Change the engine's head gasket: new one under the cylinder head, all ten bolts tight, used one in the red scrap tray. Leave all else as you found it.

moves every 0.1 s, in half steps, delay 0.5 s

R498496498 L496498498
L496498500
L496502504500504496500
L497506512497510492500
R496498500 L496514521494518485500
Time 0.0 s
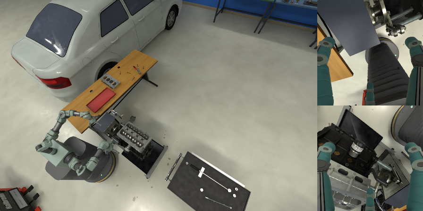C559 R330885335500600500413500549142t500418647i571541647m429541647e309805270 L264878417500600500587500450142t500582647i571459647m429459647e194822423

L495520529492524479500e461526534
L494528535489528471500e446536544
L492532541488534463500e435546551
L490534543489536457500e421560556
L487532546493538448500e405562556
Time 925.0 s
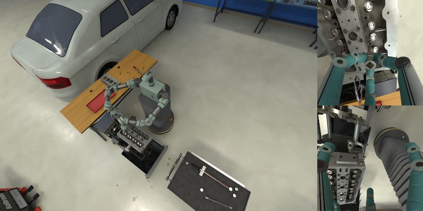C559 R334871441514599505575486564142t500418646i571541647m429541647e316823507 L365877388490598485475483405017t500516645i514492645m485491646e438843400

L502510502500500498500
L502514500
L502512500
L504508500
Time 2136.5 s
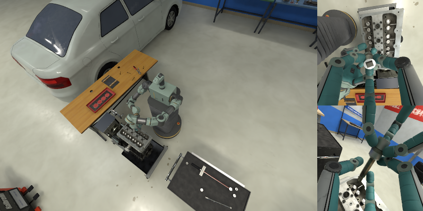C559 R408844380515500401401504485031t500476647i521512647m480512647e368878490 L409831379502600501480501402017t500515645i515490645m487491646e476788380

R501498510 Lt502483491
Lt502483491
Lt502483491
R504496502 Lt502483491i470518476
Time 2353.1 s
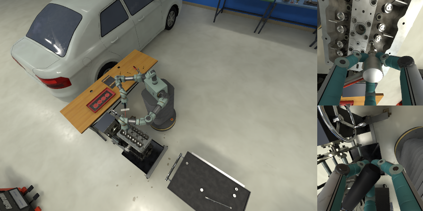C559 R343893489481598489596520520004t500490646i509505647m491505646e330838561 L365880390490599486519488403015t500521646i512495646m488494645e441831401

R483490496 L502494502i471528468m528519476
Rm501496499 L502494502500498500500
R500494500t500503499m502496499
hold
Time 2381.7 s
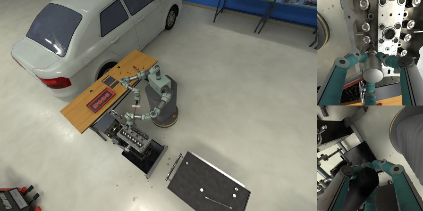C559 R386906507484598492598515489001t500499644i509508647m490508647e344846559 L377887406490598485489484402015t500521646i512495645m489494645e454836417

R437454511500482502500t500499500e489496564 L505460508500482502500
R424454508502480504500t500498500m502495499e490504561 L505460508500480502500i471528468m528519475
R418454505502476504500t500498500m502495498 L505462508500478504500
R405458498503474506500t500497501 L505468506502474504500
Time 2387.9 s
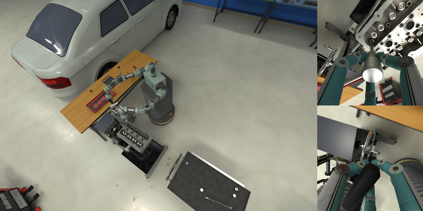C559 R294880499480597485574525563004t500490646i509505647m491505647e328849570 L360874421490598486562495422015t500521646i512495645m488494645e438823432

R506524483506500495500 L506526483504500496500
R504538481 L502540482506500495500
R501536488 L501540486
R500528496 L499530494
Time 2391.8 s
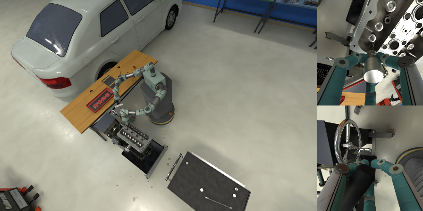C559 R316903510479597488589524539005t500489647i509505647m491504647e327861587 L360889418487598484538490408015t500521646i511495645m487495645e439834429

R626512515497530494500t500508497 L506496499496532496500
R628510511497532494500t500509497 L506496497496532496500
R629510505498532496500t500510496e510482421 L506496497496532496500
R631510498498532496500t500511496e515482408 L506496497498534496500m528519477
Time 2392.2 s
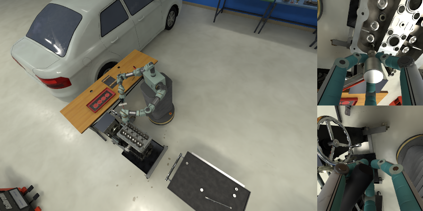C559 R334906516480597490595522521007t500487648i509505647m491505647e326859588 L360889418487598485520488403015t500521646i511494645m487495645e439835429

R632508492498530496500t500512495e521482395 L506496499498534496500
R629506486498530496500e529482388 L506496499498532496500
R617504486498528496500t500513495e533482394 L506496499496528496500
R601502485498524498500t500513495 L504496500498524498500
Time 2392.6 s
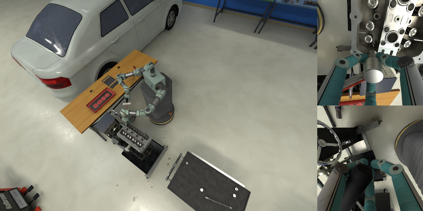C559 R353908519481598492598519503007t500486648i509505647m491505647e326854580 L360889418488598485501485401015t500521646i511494645m487495645e439836429

R581500486498518500500t500514494 L504496500498520498500
R565500487500512500500 L504496500498514498500
R547498491t500515494 Li471528467m529519476
Rt500515494
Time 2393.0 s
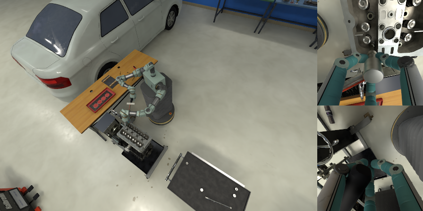C559 R370910518483598493598516486007t500487648i509505647m491505647e329852568 L361889418488598486484484403015t500521646i511494645m487495645e439837429

Rt500515493
Rt500516493 L504496500500502502500
hold
Rt500516493 Li472529468m529518476
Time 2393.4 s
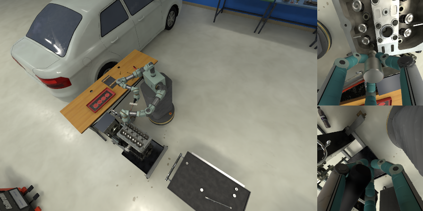C559 R382911516484599494596514474006t500487648i509505647m491505647e333850556 L361889418488598486473483405015t500520645i511494645m487495646e439838429

R516496498
R496494502501494506500 L502496502500494500500
R473492509501488508500t500516493 L500496502500488500500
R453484513501482508500 L500494502500482500500
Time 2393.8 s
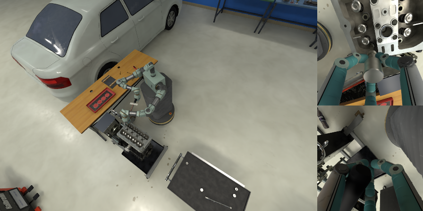C559 R384911516485599494596512473006t500488647i509505647m491505647e334850555 L361889418488598486472483406015t500521646i511494645m487495645e440838429

R447476514503480508500 L500492502500482500500
R463464512e482482540 L500486504500486500500
R481454508t500506497e492468517 L502478504
R498452504t500504498e496462502 L505470506500498500500
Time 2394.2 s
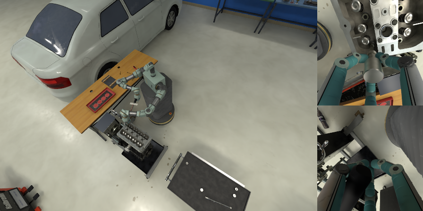C559 R383911516486599494596512474005t500490646i509505647m491505647e333850556 L361889417488598486472483405015t500521646i511494645m487495645e439838429

R502454502498498504500t500503498e498466500 L505468506
R488464503498494504500t500502498m501497499 L505474506500496500500
R467472508500490502500t500500499 L503480506500490502500
R445482508500486502500t500499500m501496499 L501488506500484502500
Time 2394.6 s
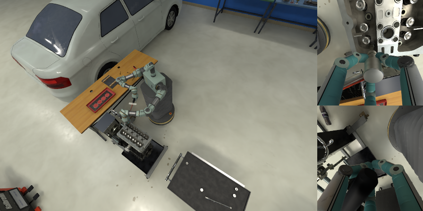C559 R375908518484599494598515484001t500498644i509507647m491507647e330849565 L360889418490598485482484403015t500521646i512495645m488494645e437837430

R435486509502482502500t500499500m501496499 L501492506500482502500
R424488506502480504500t500499500m501495499 L500494504500478504500
R416486503502476504500t500499500 L500494504500476504500
R403484500501474506500t500499500 L502494502502474504500
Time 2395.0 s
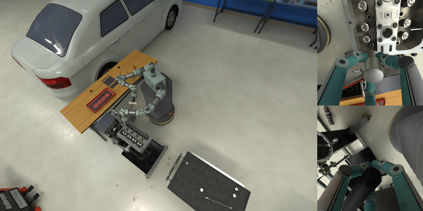C559 R374902519482598493598516486002t500497644i509507647m491508647e329843565 L361885418490598486483484403015t500521646i512495645m488494645e437834430

R395482495501472506500m500496499e493538563 L502494502502472504500
R384480490501468506500e497538551 L502494502503468506500
R380480482503466506500t500501500e501544532 L500494504503466506500
R375476475503464506500 L500492502503464506500
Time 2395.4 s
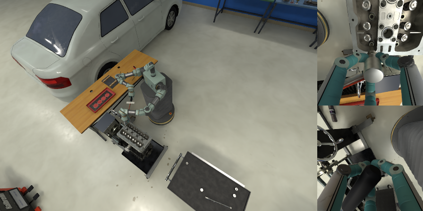C559 R361900520482598493598518498003t500493645i509506647m491506647e326846578 L360884418490598485496485401015t500521646i512495645m488494645e437833430

R376476469503464508500 L502492502503464506500
R379476460503464508500t500501499 L502496502503464506500
R385476456503464508500 L502496502503466506500
R394476451503468506500 L502494502503468506500
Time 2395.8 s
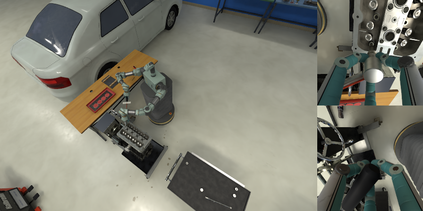C559 R345898519481598491597520513004t500490646i509505647m492505647e325850586 L360884418490598485511486402015t500521646i512495645m488494645e437832431

R409476453501470506500m500497499 L502494502502472504500
R434480461501478506500t500502499e512518444 L504494502502478502500
R457482472499484506500 L504494500502484502500
R472486481498490504500 L504492502500490502500
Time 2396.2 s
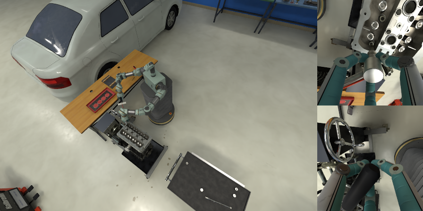C559 R323895514480597489591522534005t500490647i509505647m491505647e326856588 L360884418490598485532489406015t500521646i512495645m488494645e437831431

R478486484498492504500t500503499 L504492502500492502500
R487488489500494502500
hold
hold
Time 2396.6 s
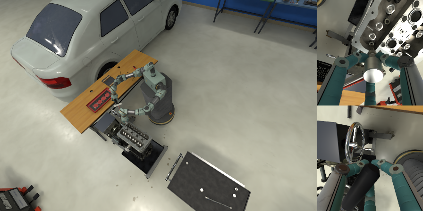C559 R306892506480597487583523550005t500489647i509505647m491505647e327858579 L360884418490598485549492413015t500521646i512495645m488494645e437830431

hold
R502496502 L502500504i471527469m528520476
R500500502m502497499 L500504502500500500500
R500504502 L500508502
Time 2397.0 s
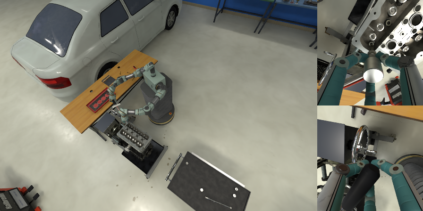C559 R301891503479597486580525555005t500490646i509505647m490505647e328859575 L360884418490598486554493416015t500521646i512495645m488494645e437830431

R502506502m502496499 L500506500
R502504502 L502506502e490504505
R502502502 L502504502
R502502500 L502504502
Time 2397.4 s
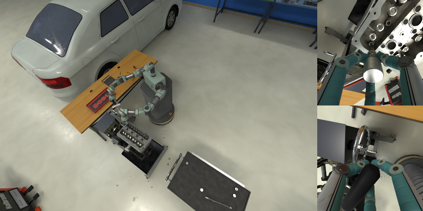C559 R300891502479597486579525556005t500490646i509505647m490505647e328859575 L360884418490598486554493416015t500521646i512495645m488494645e437830431

R502504500 L502504500
R502506500 L502506500
R502506502 L502506500
R502502502 L502504502
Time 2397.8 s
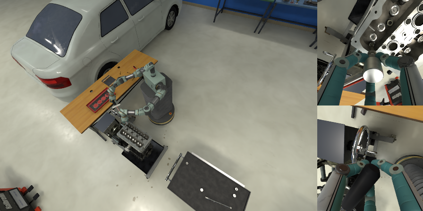C559 R300893502479597487579525556005t500490646i509505647m491506647e328860575 L359886418490599486554494416015t500521646i512495645m488494645e436831431

hold
Rm502496498
hold
hold
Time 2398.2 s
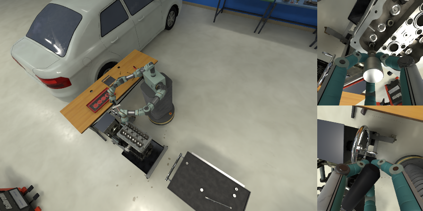C559 R300895502479597487579525556005t500490646i509505647m491506647e329862574 L359888418490599486554494416015t500521646i512495645m488494645e436832431

R519504512500506500500 L506498503498506500500
R536512520498512498500m502496499 L506498503496512502500
R556522532498518498500 L508498503494518503500
R568526535498520496500t500504499m501497499 L508498503494520501500
R583532540497522494500m499501501 L508498501496524498500
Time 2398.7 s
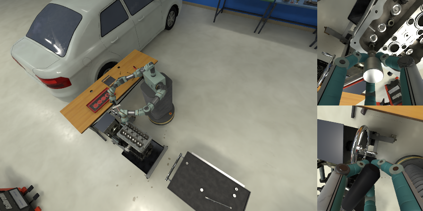C559 R300895502479597486579525556004t500490646i509505647m491505646e329862574 L359889418490598486554493416015t500521646i512495645m488494645e436832431

R593532543497526494500t500512496m498503501 L506498501496526496500
R605528543497526494500t500517494 L506498501496528496500
R611522543498526496500t500520493 L506498501496530496500
R615518540496526496500t500521492m500501500e498502520 L506498499498530496500
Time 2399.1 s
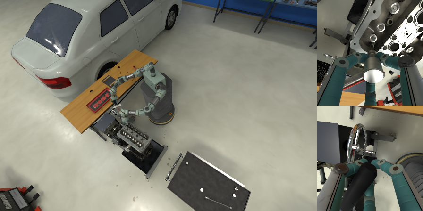C559 R305898505478597487583525549006t500484648i509505647m493502645e328863578 L359889418488598484549492413015t500521646i511495645m488495645e437832430

R618518536496526496500t500523491 L504498500498530496500
R622516531495528494500t499524491 L504498502498530496500
R624516527497528494500t499524490 L504498502496530498500
R627514523498528496500t499524490 L504498500498530498500
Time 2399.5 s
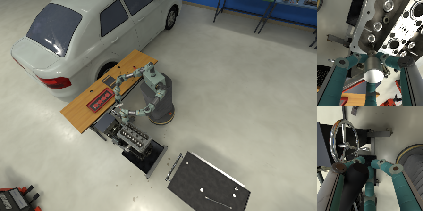C559 R317903511479597489590523536011t500479650i509505647m491504646e327864585 L360889418488598484536489407015t500521646i511494645m487495645e439833429

R631516519498526496500t499524489 L504498500498530496500
R632514514498526496500t499524489e505488447 L504498500498530496500
R632514510498526496500t499524489e507490437 L504498502498530496500
R629512505498524496500t499524489e510488427 L504498502498528498500
